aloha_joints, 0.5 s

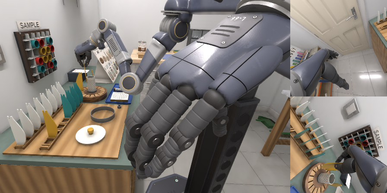R joints -2 42 47 109 -15 -94 -58, 460 -461 244, 3 -36 -93, 99 -10 7, 0, tips 15 40 124, 17 53 126, 6 45 63, -10 43 56, -22 42 51. L joints 86 80 -49 127 83 -99 33, 361 312 359, 0 0 -100, -100 0 0, 96, tips 15 12 123, 21 -106 124, 4 -106 125, -13 -107 122, -28 -104 102. Torso joints 651. Base. Camera 461 433 485, -34 -83 -44, -93 35 5
[1.507, 1.388, -0.856, 2.215, 1.457, -1.725, 0.572, 1.00, 0.015, 0.012, 0.123, 0.021, -0.106, 0.124, 0.004, -0.106, 0.125, -0.013, -0.107, 0.122, -0.028, -0.104, 0.102, -0.028, 0.740, 0.819, 1.908, -0.267, -1.643, -1.004, 0.00, 0.015, 0.040, 0.124, 0.017, 0.053, 0.126, 0.006, 0.045, 0.063, -0.010, 0.043, 0.056, -0.022, 0.042, 0.051, 0.651, 0.000, 0.000, 0.000]

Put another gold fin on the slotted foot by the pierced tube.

[1.507, 1.385, -0.859, 2.217, 1.454, -1.724, 0.571, 1.00, 0.015, 0.012, 0.123, 0.021, -0.106, 0.124, 0.004, -0.106, 0.125, -0.013, -0.107, 0.122, -0.028, -0.104, 0.102, -0.169, 0.513, 0.938, 1.829, -0.317, -1.297, -0.738, 0.00, 0.018, 0.048, 0.121, 0.018, 0.043, 0.122, 0.006, 0.045, 0.062, -0.011, 0.042, 0.057, -0.022, 0.042, 0.051, 0.652, 0.000, 0.000, 0.000]
